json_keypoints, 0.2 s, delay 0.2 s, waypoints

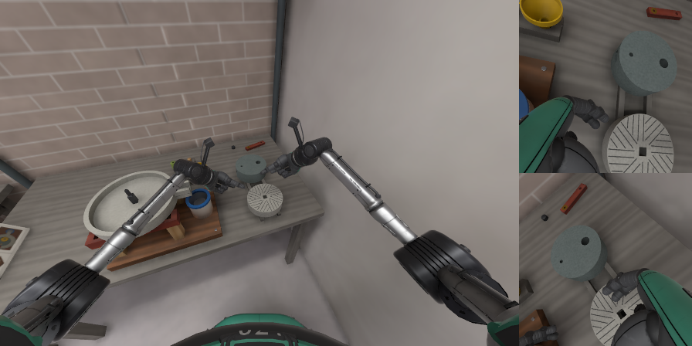R 572 -35 227, -3 81 -58, 74 -37 -56, 84, tips 15 -3 124, 24 97 125, 6 97 125, -10 40 66, -21 39 59. L 552 88 168, 4 -82 -57, -65 -45 61, 84, tips 15 3 124, 24 -96 125, 6 -96 125, -10 -40 66, -22 -39 60. Base. Head 0 42. Camera 102 0 676, 71 0 -70, 0 -100 0
{"right": {"points": [576.5, -132.2, 296.6, 533.8, -15.1, 256.4, 610.8, -53.9, 197.5], "thumb": [15.4, -2.7, 124.1], "index": [23.8, 96.6, 125.2], "middle": [5.9, 96.8, 124.8], "ring": [-9.7, 40.5, 66.2], "little": [-21.0, 39.2, 59.5]}, "left": {"points": [547.5, 186.2, 237.4, 517.8, 64.4, 200.0, 585.9, 111.7, 137.0], "thumb": [14.8, 2.8, 124.1], "index": [23.8, -96.3, 125.4], "middle": [6.0, -96.3, 125.5], "ring": [-9.7, -40.0, 65.9], "little": [-21.6, -38.9, 59.6]}, "base": [0.0, 0.0, 0.000], "head": [-0.001, 0.734]}

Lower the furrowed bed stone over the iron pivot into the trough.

{"right": {"points": [558.7, -160.6, 248.8, 542.4, -34.7, 217.4, 599.4, -87.7, 148.1], "thumb": [15.2, -2.3, 123.8], "middle": [5.9, 96.6, 124.8], "ring": [-9.7, 40.5, 65.5], "little": [-20.7, 39.2, 59.6]}, "left": {"points": [545.8, 156.0, 201.6, 541.7, 28.1, 173.9, 584.4, 86.0, 98.0], "thumb": [14.9, 3.4, 124.5], "index": [23.7, -96.2, 125.8], "middle": [6.8, -96.6, 125.5], "ring": [-10.5, -40.0, 66.0], "little": [-20.5, -39.0, 59.7]}, "head": [0.002, 0.734]}
